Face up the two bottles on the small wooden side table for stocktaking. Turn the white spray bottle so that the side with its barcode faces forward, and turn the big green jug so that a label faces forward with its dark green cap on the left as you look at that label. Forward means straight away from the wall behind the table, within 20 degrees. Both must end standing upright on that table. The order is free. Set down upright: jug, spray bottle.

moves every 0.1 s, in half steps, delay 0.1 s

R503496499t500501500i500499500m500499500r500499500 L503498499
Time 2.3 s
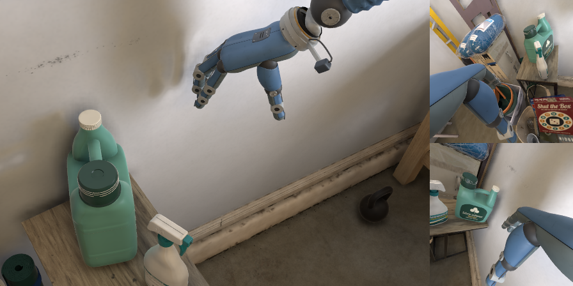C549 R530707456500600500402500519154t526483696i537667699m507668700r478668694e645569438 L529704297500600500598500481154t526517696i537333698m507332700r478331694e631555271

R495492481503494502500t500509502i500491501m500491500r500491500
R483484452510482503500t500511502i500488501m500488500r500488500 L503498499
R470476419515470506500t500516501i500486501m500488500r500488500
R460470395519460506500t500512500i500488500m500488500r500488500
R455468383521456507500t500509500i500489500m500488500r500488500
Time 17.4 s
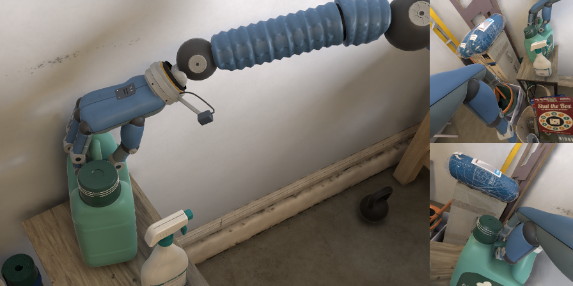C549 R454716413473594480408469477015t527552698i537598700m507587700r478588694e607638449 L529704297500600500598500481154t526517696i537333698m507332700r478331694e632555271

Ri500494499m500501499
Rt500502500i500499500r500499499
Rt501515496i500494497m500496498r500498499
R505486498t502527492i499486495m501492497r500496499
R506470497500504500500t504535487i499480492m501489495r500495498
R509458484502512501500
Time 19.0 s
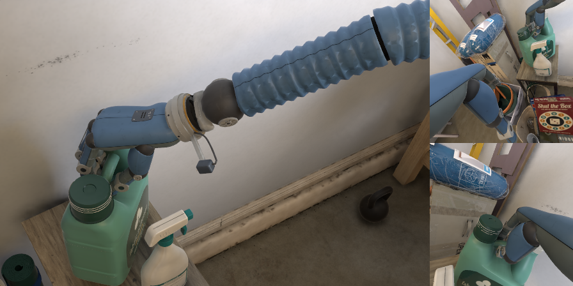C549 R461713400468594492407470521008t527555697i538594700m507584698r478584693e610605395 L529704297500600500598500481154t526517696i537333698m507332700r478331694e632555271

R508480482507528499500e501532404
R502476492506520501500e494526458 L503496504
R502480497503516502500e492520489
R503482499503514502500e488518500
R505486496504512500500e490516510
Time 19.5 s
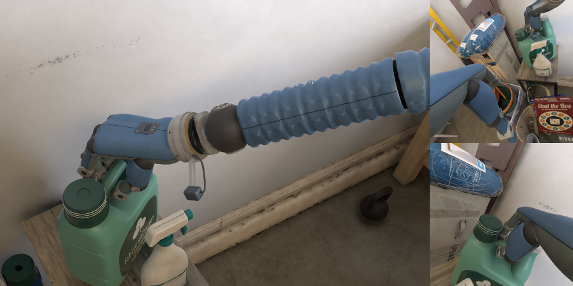C549 R461712397467594499412470536007t527556697i538594700m507584698r478583693e611608380 L529704297500600500598500481154t526517696i537333698m507332700r478331694e632555271

R506488494504512500500e488516514
R506488494502514501500e488516518
R507488492499524502500e483522514
R507488495500534500500e479532513
R506490494501544498500e475548516
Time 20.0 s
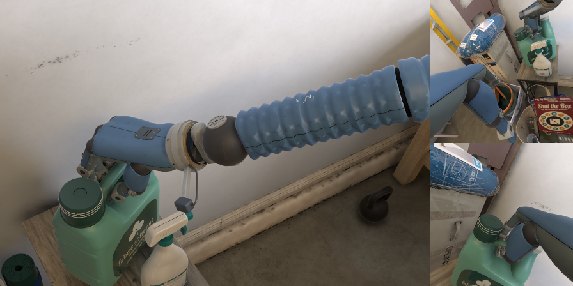C549 R461711396467594504417469546006t527556697i538594700m507584698r478583693e611609378 L529704297500600500598500481154t526517696i537333698m507332700r478331694e632555271

R506490494503548499500e467564518
R505492496500550500500m500494498e461584517 L504496500
R502492497499548502500e457602515
R504496500500546500500e455622514 L503496499
R506504501501540498500
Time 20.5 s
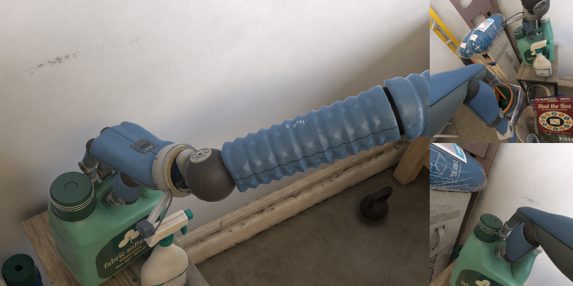C549 R461711396470594516438468572006t527557697i538594700m507583699r478584693e606621379 L529704297500600500598500481154t526517696i537333698m507332700r478331694e632555271

R509516505501526498500
R508528502500512500500
R507524499
L503496502
R507494499
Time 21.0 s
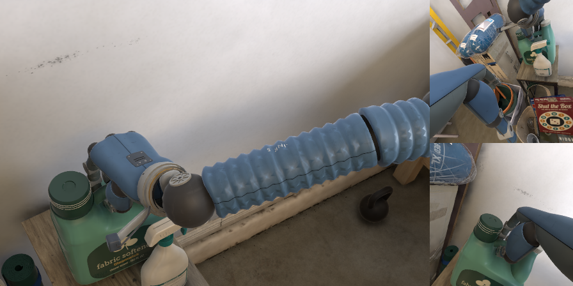C549 R462717396474594520450469581005t527557697i538594700m507583699r478583693e603633379 L529704297500600500598500481154t526517696i537333698m507332700r478331694e632555271

Ri498478492m501495497
hold
hold
R505494503498500499500t501517495i500487496m500497499e491538516
R507492504t500501500i501499500m500499500r500499500e486538522
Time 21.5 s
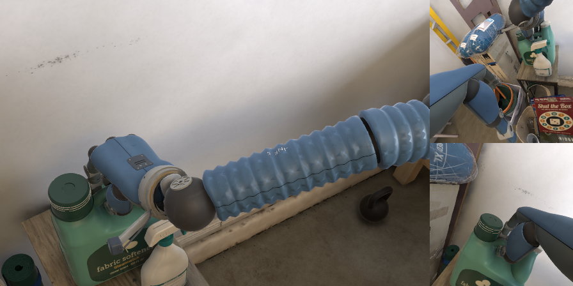C549 R462717396474594520449469580005t527558697i537594700m507583698r478583693e603633379 L529704297500600500598500481154t526517696i537333698m507332700r478331694e632555271

Rt500498500i501501500m500501500r500502500e488536521
R508492502500500500500t500498500i500503500m500503500r500503500
R507492499t500498499i500504499m500504499r500504500
R507492499t500495499i500507499m500510500r500511500
R507492499t500485500i500514500m500520501r500520500
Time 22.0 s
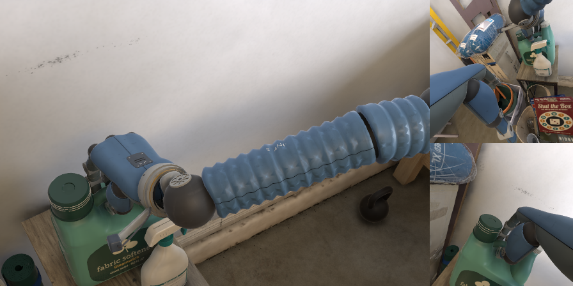C549 R462716397474594520450469580014t526552697i538598699m507587699r478587693e603633381 L529704297500600500598500481154t526517696i537333698m507332700r478331694e632555271

R507490499t500473500i499520500m501529499r500527501
R510476494t500475501i499522501m500527500r501519501e495518513
R513456489t500488500i500512500m500518500r500516501e496504516
R517426486i500505500r500511500
R518404487
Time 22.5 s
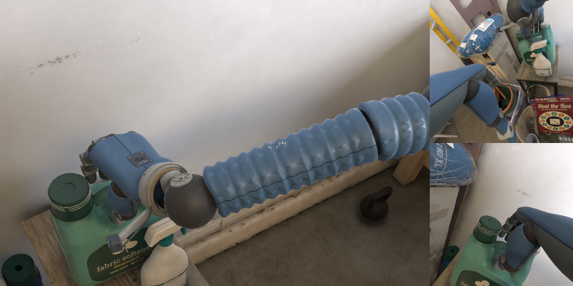C549 R462712395473594521450468580071t526526698i537623700m507622699r478618694e603629383 L529704297500600500598500481154t526517696i537333698m507332700r478331694e632555271

R524386490e508456514
R532378495498500499500t500500501e513440521
R549392511e523416545
R569412527e532398550
R589436538e544386552
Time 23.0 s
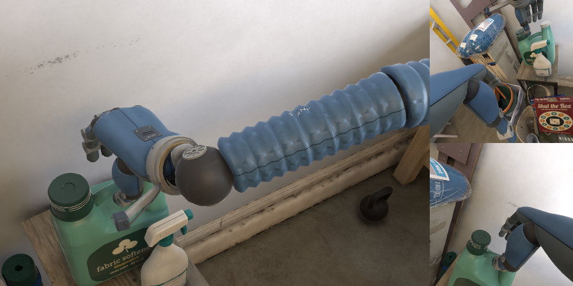C549 R468690394473594521450468580071t526526698i537623700m507623699r478624694e609609388 L529704297500600500598500481154t526517696i537333698m507332700r478331694e632555271

R606450543e556384547
R610470541
R606490536
R579506526
R546508516
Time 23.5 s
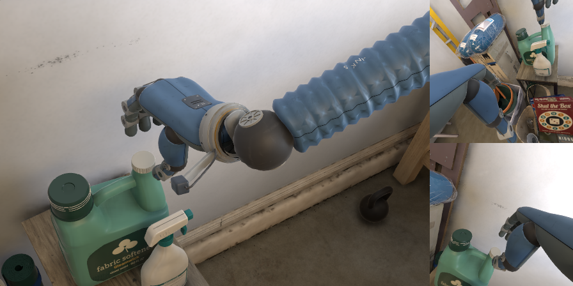C549 R487683401471594520449468580071t526526698i537623700m507623699r478624694e623585394 L529704297500600500598500481154t526517696i537333698m507332700r478331694e632555271

hold
L502498501
R503500502
hold
hold
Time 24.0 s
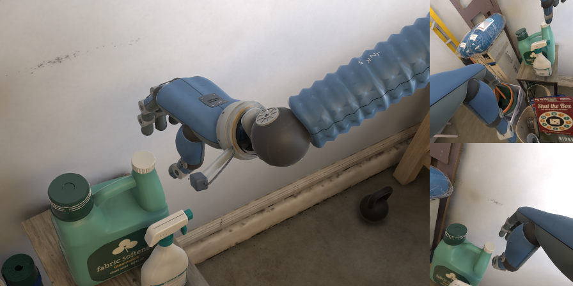C549 R491684403474594520450469581071t526526698i537623700m507623699r478624694e623584394 L529704297500600500598500481154t526517696i537333698m507332700r478331694e632555271

hold
R503496502 L503496502
hold
hold
hold
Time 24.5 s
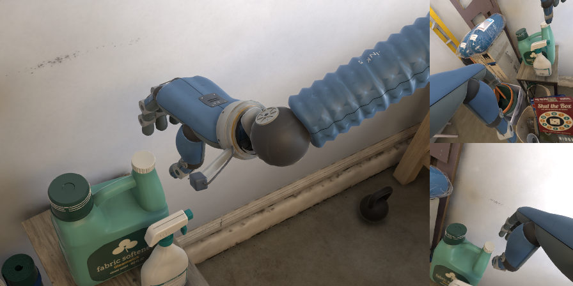C549 R491684403474594520450469581071t526526698i537623700m507623699r478624694e623584394 L529704297500600500598500481154t526517696i537333698m507332700r478331694e632555271

hold
hold
hold
hold
hold
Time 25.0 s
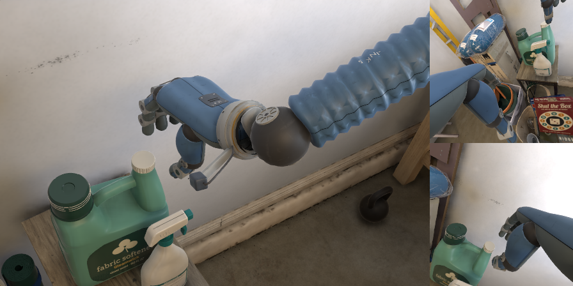C549 R491684403474594520450469581071t526526698i537623700m507623699r478624694e623584394 L529704297500600500598500481154t526517696i537333698m507332700r478331694e632555271

hold
hold
hold
hold
hold
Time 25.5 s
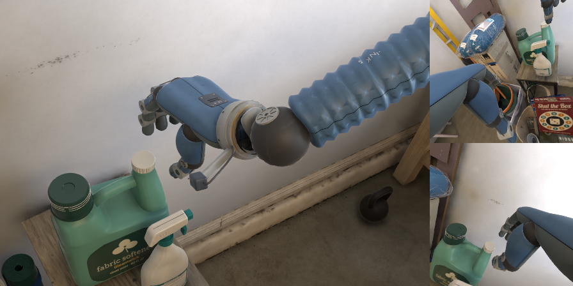C549 R491684403474594520450469581071t526526698i537623700m507623699r478624694e623584394 L529704297500600500598500481154t526517696i537333698m507332700r478331694e632555271

hold
hold
hold
hold
hold
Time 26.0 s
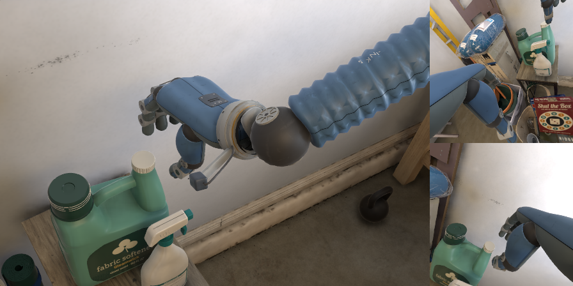C549 R491684403474594520450469581071t526526698i537623700m507623699r478624694e623584394 L529704297500600500598500481154t526517696i537333698m507332700r478331694e632555271

done
